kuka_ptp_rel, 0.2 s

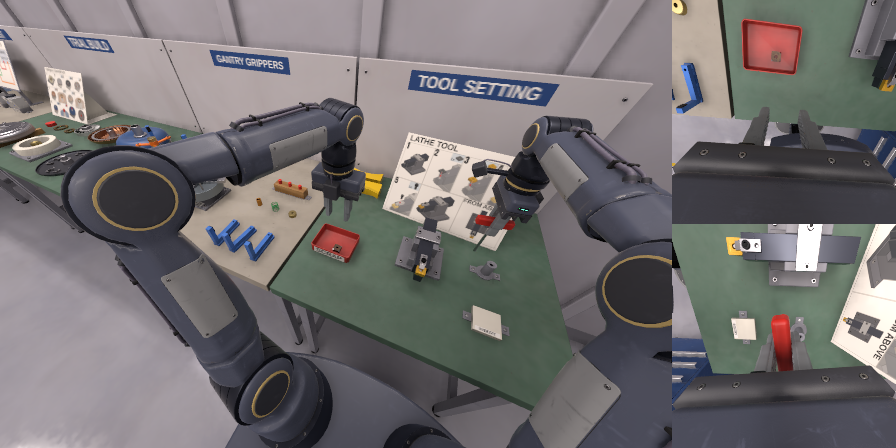R joints -29 36 -24 60 -6 90 91, 543 -157 225, -1 -1 -100, 99 13 -1, 17. L joints -11 12 7 88 -20 87 20, 421 199 239, 0 0 -100, 1 -100 0, 38. Torso joints 462. Base. Camera 46 34 627, 63 29 -72, 41 -91 0

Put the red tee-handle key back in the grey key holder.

R: PTP_REL {A1 5.57, A2 2.33, A3 -0.67, A4 -5.45, A5 1.49, A6 1.13, A7 -2.20}
R: GRIP(0.5)
